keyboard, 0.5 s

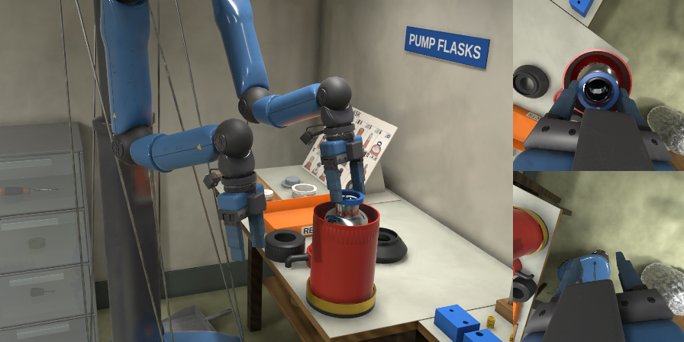R -8 521 1030, 14 99 -10, -57 0 -82, 60. L 213 467 1205, 17 97 -19, -74 0 -67, 69. Base. Camera 735, 1 33 94, 100 -2 0

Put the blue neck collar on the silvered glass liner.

L> f11 w1 x8
